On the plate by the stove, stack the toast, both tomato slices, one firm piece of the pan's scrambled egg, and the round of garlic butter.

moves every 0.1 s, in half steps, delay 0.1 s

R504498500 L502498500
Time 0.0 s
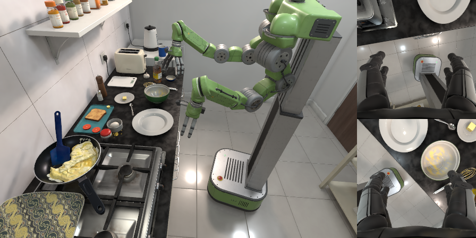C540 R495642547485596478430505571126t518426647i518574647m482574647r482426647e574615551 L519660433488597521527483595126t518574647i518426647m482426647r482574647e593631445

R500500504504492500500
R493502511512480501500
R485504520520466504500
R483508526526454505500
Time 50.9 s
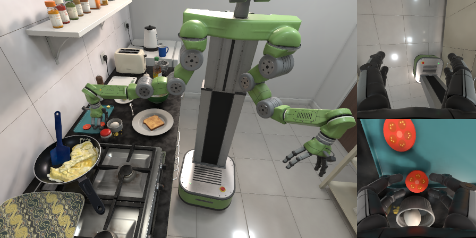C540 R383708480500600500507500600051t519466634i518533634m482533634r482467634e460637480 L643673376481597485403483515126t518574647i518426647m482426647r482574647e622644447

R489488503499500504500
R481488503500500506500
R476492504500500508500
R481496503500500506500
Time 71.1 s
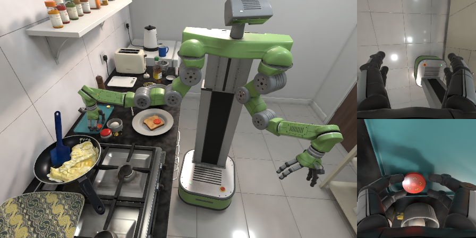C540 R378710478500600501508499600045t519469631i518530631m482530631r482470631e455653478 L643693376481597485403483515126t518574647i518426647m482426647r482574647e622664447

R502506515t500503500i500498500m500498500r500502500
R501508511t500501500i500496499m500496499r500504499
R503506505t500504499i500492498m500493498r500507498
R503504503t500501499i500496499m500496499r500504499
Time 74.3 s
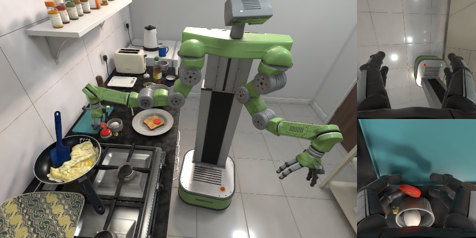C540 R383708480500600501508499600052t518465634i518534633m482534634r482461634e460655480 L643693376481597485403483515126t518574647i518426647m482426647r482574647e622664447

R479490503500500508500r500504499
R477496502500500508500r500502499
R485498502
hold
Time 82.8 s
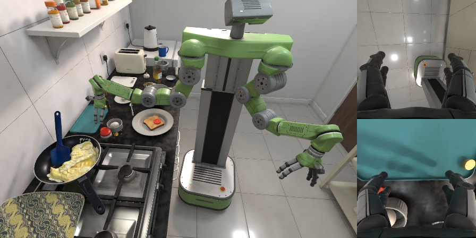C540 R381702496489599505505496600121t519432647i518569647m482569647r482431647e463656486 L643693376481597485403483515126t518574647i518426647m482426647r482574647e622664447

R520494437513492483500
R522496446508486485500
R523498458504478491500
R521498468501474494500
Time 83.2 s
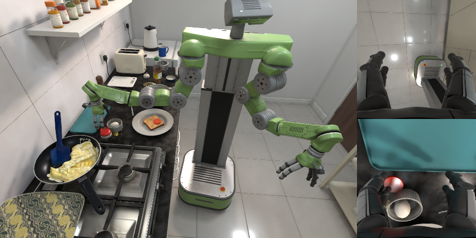C540 R386702484500599512496488599121t519432647i518569647m482569647r482431647e462653479 L643693376481597485403483515126t518574647i518426647m482426647r482574647e622664447

R519500476500476494500
R512500486499486496500
hold
R502498500
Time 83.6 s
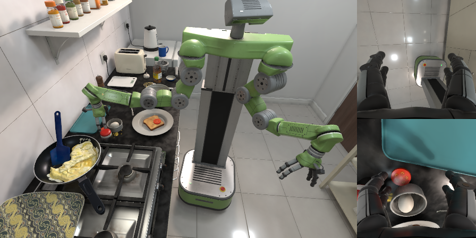C540 R388702479501599513482488598121t519432647i518569647m482569647r482431647e464652476 L643693376481597485403483515126t518574647i518426647m482426647r482574647e622664447

R502498500500500500500
R504500501
R504510501
R501518502
R498516510500502500500
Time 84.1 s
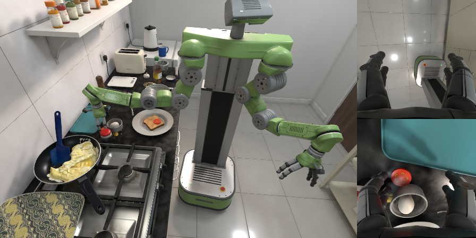C540 R389704479501599513482488598121t519432647i518569647m482569647r482431647e464653476 L643693376481597485403483515126t518574647i518426647m482426647r482574647e622664447

R494508517500506500500
R495504519500510500500
R496500522500512500500
R502500523500520500500
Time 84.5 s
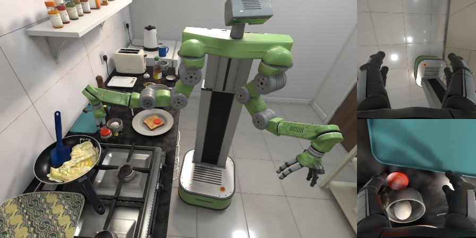C540 R387706482502599512487488598123t519430646i518569647m482569647r482431647e463653477 L643693376481597485403483515126t518574647i518426647m482426647r482574647e622664447

R504498524500530500500
R509498523502536500500t499502501
R512498524502536500500
R517500523500536500500
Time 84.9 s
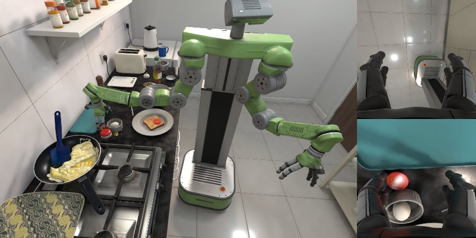C540 R388705487505599512509488599123t518430646i518569647m482569647r482431647e462653479 L643693376481597485403483515126t518574647i518426647m482426647r482574647e622664447

R516500525500532500500t500502500
R512500528502520500500i500499500m500499500r500501500
R509498531502508500500t501506502i500493502m500493502r500507502
R506498534t500510503i500487503m500487503r500513503
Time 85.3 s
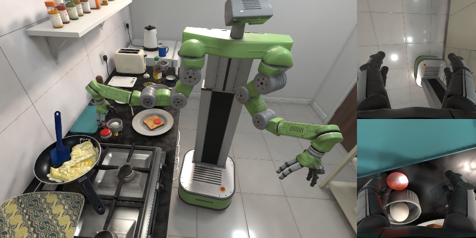C540 R391706492506599511527488595122t518431646i518568647m482568647r482432647e463655482 L643693376481597485403483515126t518574647i518426647m482426647r482574647e622664447

R505500536500498500500i500487503m500487503r500513503
R504500540500494498500t500507501i500492501m500493501r500507501
R503502544500492498500t500503500i500499500m500500499r500501500
R502502548502492499500t500498499i500508498m500508498r500493498
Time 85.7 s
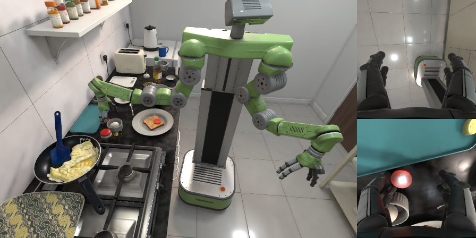C540 R392705500506599510525488596101t518438648i518556650m482556650r482444650e463654485 L643693376481597485403483515126t518574647i518426647m482426647r482574647e622664447

R504500549502492500500i500508497m500508497r500492497
R505500547502492500500t500500499m500505498r500495498
R504500542502492500500i500501499
R503498538500494500500t500503500m500499500r500501500
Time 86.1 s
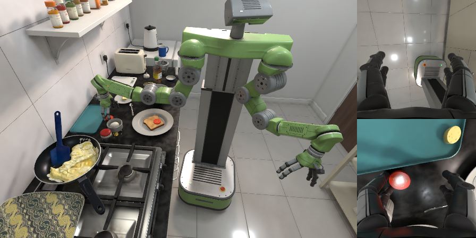C540 R392706510506599511519488597112t518435647i518563647m482563647r482437647e463654489 L643693376481597485403483515126t518574647i518426647m482426647r482574647e622664447

R502498532500494500500t500503500
R503498521i500499500
R502496507
R499486496502496500500
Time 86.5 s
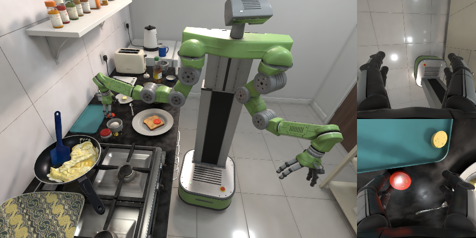C540 R392706516505599511516488598109t518437647i518562647m482562647r482437647e463653492 L643693376481597485403483515126t518574647i518426647m482426647r482574647e622664447

R497474489500494500500
R498478483496494501500t500499500i500501500m500501500
R499490479493494502500m500500499
R498498475491494504500r500500499
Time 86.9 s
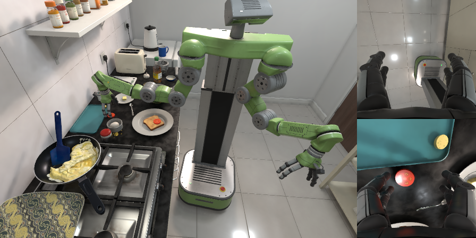C540 R391702513504599510512490599108t518438647i518562647m482563647r482438647e463651491 L643693376481597485403483515126t518574647i518426647m482426647r482574647e622664447

R499500473488494505500t500502500i500499500m500499500r500501500
R500504475488494505500t500503500i500497500m500497501r500502500
R500502477489496503500t500508501i500491501m500491502r500508502
R500500485493498502500t500499500i500501500m500499500r500501500
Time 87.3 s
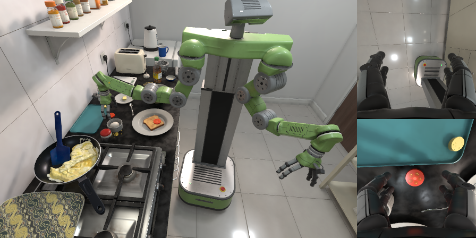C540 R391703507501600502508498600105t518440647i518561647m482561647r482439647e464653491 L643693376481597485403483515126t518574647i518426647m482426647r482574647e622664447

Rt500503500i500496500m500495500r500505500
Rt500497499i500503499m500504499r500497499
Rt500501499i500500499m500500499r500499499
Rt500505499i500496499m500496499r500504499
Rt500512500i500489499m500490499r500510499
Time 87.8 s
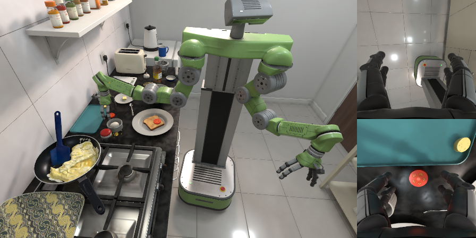C540 R390703506500600500507500600102t518441646i518559647m482558647r482441647e465653490 L643693376481597485403483515126t518574647i518426647m482426647r482574647e622664447

Rt500512501i500489500m500489500r500511500
Rt500509501i500488498m500488497r500512498
Ri500487491m500487492r500513492
Rt500503499i500487488m500487487r500513488
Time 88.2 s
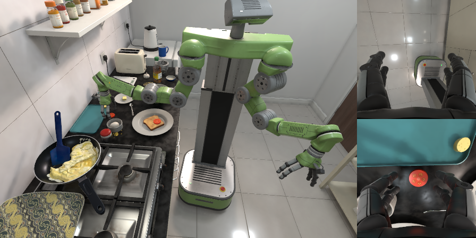C540 R390703506500600500507500600075t518454647i518545646m482545645r482455646e465653490 L643693376481597485403483515126t518574647i518426647m482426647r482574647e622664447

Rt500504496i500489487m500489487r500512487
Rt500506492i500496493m500496493r500504493
Rt500508489i500497495m500497496r500503495
Rt500510488i500501500m500501500r500499500
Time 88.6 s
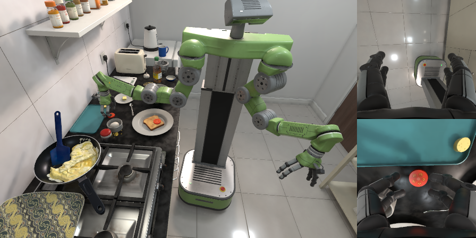C540 R390703506500600500507500600056t518460642i518532632m482532632r482468633e465653490 L643693376481597485403483515126t518574647i518426647m482426647r482574647e622664447

Rt500508497i500496498m500496498r500504498
Rt500498502i500499499m500499499r500501499
Rt500499499i500499499
Rt500500497i500499499m500499499r500501499
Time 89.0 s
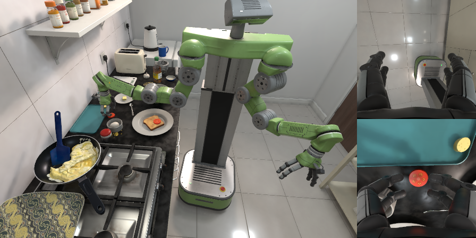C540 R390703506500600500507500600048t518466637i518530631m482530631r482470631e465653490 L643693376481597485403483515126t518574647i518426647m482426647r482574647e622664447

Rt500505496i500495498m500495498r500505498
Rt500502498i500499500m500501500r500500499
Rt500501498i500502501r500498501
Rt500500498r500497501
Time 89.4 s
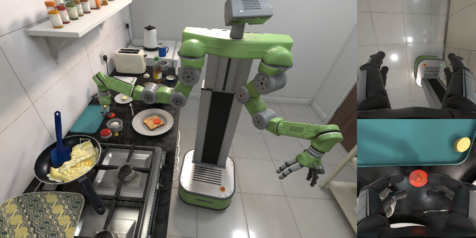C540 R390703506500600500507500600043t518469632i518528630m482528630r482472630e465653490 L643693376481597485403483515126t518574647i518426647m482426647r482574647e622664447

hold
hold
R505512503i500498500m500498500r500502500
R506526508t500502500i500494499m500495499r500505499
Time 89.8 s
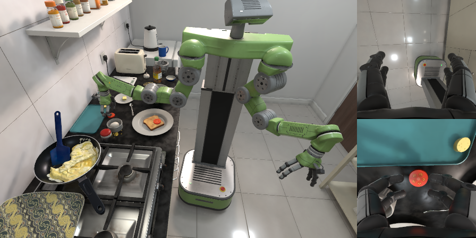C540 R390703506500600500507500600046t518469631i518531631m482531630r482469631e465653490 L643693376481597485403483515126t518574647i518426647m482426647r482574647e622664447

R506532508t500501500i500498500m500498500r500502500
R505530505t500502500i500499500m500499500r500501500
R505530503
R502522500
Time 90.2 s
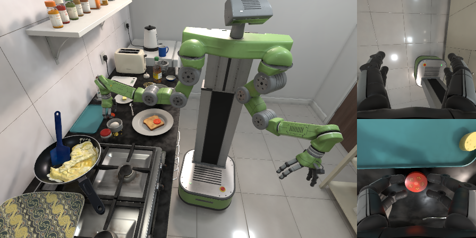C540 R391710507500600500507500600041t518471631i518528631m482528630r482472630e466657491 L643693376481597485403483515126t518574647i518426647m482426647r482574647e622664447

R502512499t500501500
Rt500502500i500498500m500498500r500502500
R502506500498500500500t500505500i500495500m500495500r500504500
hold
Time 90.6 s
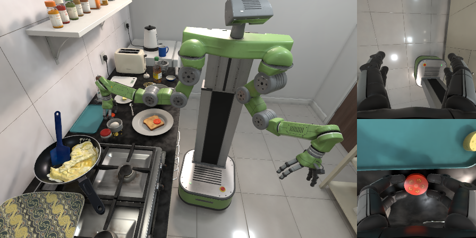C540 R391712507500600500507500600040t518472630i518528630m482528630r482473630e466658491 L643693376481597485403483515126t518574647i518426647m482426647r482574647e622664447

Rr500504501
Rt500503500i500496501m500497501r500503501
hold
Rt500499500i500499500m500499500r500501500
Rt500502498i500495498m500495498r500505498
Rt500504498i500492497m500492497r500508497
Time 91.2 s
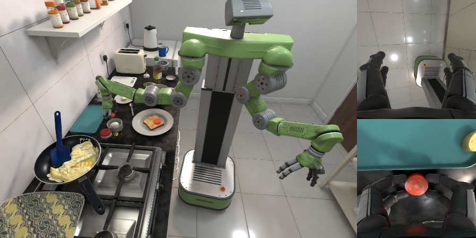C540 R391712507500600500508500600033t518475631i518525631m482525631r482476631e466658491 L643693376481597485403483515126t518574647i518426647m482426647r482574647e622664447

hold
hold
hold
R502492499
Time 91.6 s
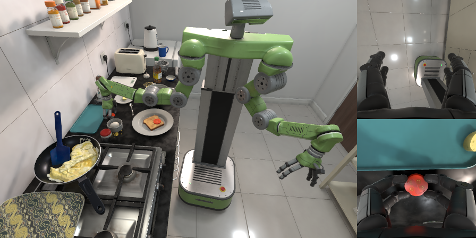C540 R391712507500600500508500600030t518476630i518522629m482522629r482478629e466658491 L643693376481597485403483515126t518574647i518426647m482426647r482574647e622664447

R502478499
R498470500m500495499r500506499
R491468502t500503499i500495499m500496499
R479478503m500496499
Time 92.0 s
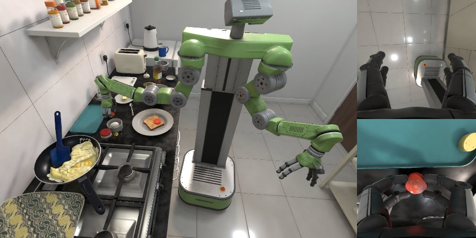C540 R391708507500600500508500600027t518478630i518520629m482519629r482480629e466657491 L643693376481597485403483515126t518574647i518426647m482426647r482574647e622664447

R470490503t500503499i500495499r500505498
R479502503m500498500r500503499
R489510501t500502500i500496499m500500501
Rt500497502i500501501m500504502r500498501
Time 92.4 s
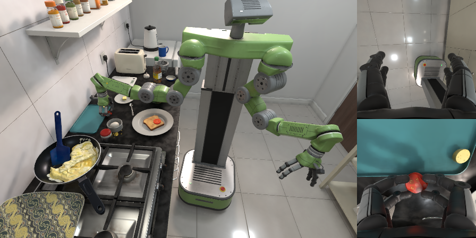C540 R386707508501600499508500600022t518481629i518519630m482516628r482482629e460653492 L643693376481597485403483515126t518574647i518426647m482426647r482574647e622664447

Rt500490504i500509503m500512504r500490503
Rt500486505i500514504m500517505r500485504
Rt500487504i500514503r500486503
Rt500490502i500509501r500491501
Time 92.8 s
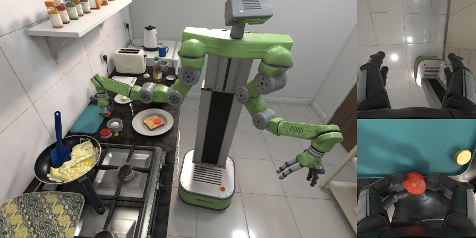C540 R385707508500600500507500600041t518471633i518528633m482528633r482471633e460653492 L643693376481597485403483515126t518574647i518426647m482426647r482574647e622664447

Ri500504500m500504500r500497500
R498490501501500504500t500499500
R493482502501500511500t500502500
R487484501502500517500
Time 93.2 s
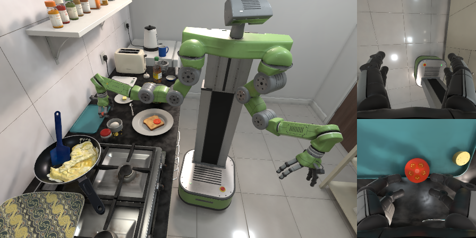C540 R385707508498600500507500600054t518464634i518534634m482534634r482466634e460653492 L643693376481597485403483515126t518574647i518426647m482426647r482574647e622664447

R483488502501500519500
R487494501501500513500
hold
hold
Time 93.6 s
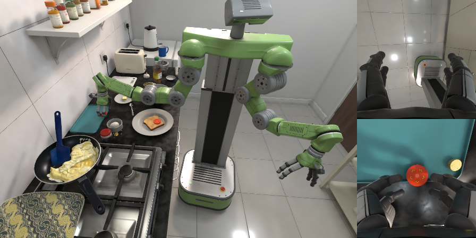C540 R381705508488599501508500600052t518466634i518534634m482534634r482466634e463656491 L643693376481597485403483515126t518574647i518426647m482426647r482574647e622664447

hold
R487504503499500496500
R472510505500500494500
R463514507500500492500
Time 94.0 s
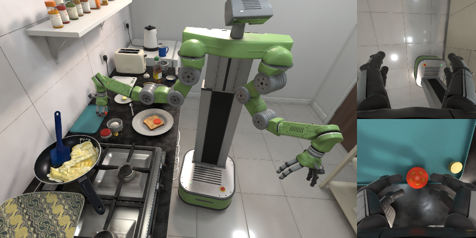C540 R379706508490599501508500600052t518466634i518534633m482534634r482466634e461655492 L643693376481597485403483515126t518574647i518426647m482426647r482574647e622664447

R466518506498500491500t500501498i500499498m500499498r500501498
R479520503499500496500t500503499i500496499m500496499r500504499
R495520503t500504499i500493499m500494499r500506499
R502512500t500500499i500500499m500500499r500500499
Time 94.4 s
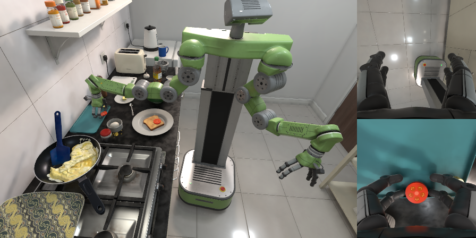C540 R373710509495600500508500600049t518468633i518532632m482532632r482468632e452649493 L643693376481597485403483515126t518574647i518426647m482426647r482574647e622664447

Rt500499499
hold
Rt500501499i500499499m500498500r500501500
R504506501t500501500m500498500r500503500
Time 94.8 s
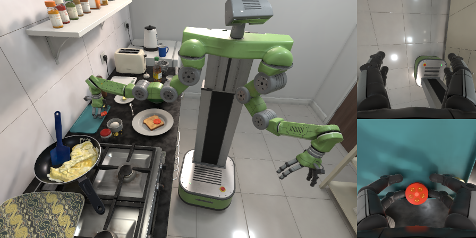C540 R373710509495600500508500600049t518467632i518532631m482532630r482468630e452649493 L643693376481597485403483515126t518574647i518426647m482426647r482574647e622664447

Rt500503499i500494498m500494498r500506498
Rt500503499r500507498
Rm500494499
Ri500501501m500499502r500501502
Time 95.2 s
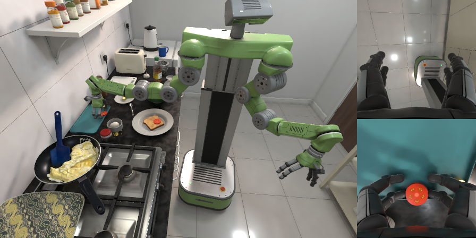C540 R373711509495600500508500600041t518470631i518527630m482530629r482470629e452650493 L643693376481597485403483515126t518574647i518426647m482426647r482574647e622664447

Rm500498502
hold
hold
R504498501
R504488501m500498501
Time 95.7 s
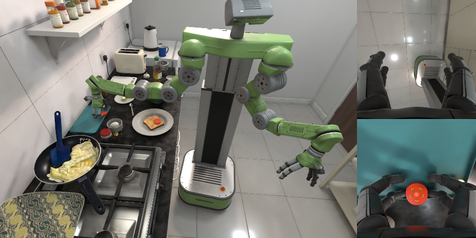C540 R373710509495600500508500600042t518471630i518529631m482530630r482470630e452649493 L643693376481597485403483515126t518574647i518426647m482426647r482574647e622664447

R502474500r500502500
R502462500m500497500
R502464500m500497499r500503499
R504472501r500504499
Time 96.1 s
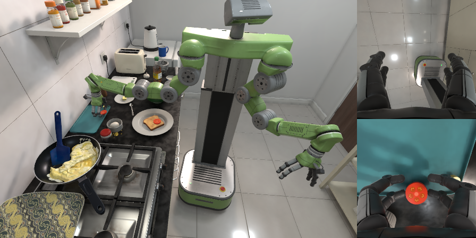C540 R373706509494600500508500600042t518471630i518529631m482530632r482469632e452648493 L643693376481597485403483515126t518574647i518426647m482426647r482574647e622664447

R502484500m500497499
R502494500m500496499r500504499
Rm500496498r500504498
Rr500505498
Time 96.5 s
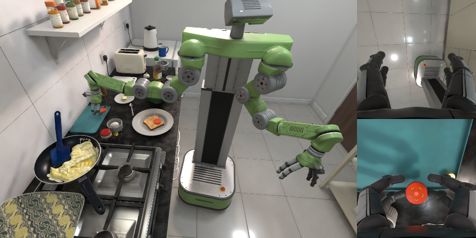C540 R373702509495600500508500600042t518471630i518529631m482530632r482469632e452646493 L643693376481597485403483515126t518574647i518426647m482426647r482574647e622664447

R502496500
R502488500e498490501 L502490500e500490500
R502474500e498476501 L502476500e500476500
R502458500e498462500 L502460500e500460500
